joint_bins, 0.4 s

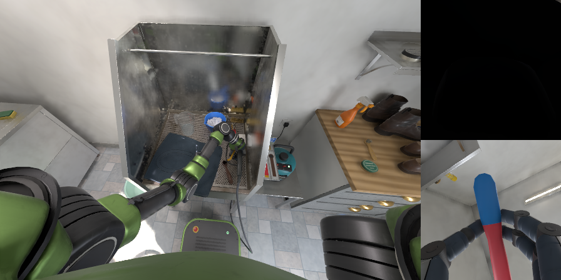R joints -78 -45 28 -50 -103 158, 159 -674 943, 61 -11 78, -24 92 32, 13, tips 0 -14 144, 12 17 146, -12 15 146. L joints -25 27 68 55 -85 112, 524 -136 885, -21 -24 -95, -10 -96 26, 0, tips 0 -5 142, 12 1 140, -12 -12 143. Torso joints 660. Base. Head 5 55. Camera 105 3 1655, 57 5 -82, 9 -100 0

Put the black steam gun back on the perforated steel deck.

128 128 128 128 128 128 0 128 128 128 128 128 128 128 128 128 127 128 128 126 129 128 0 128 128 128 128 128 128 128 128 128 128 128 128 128 128 128
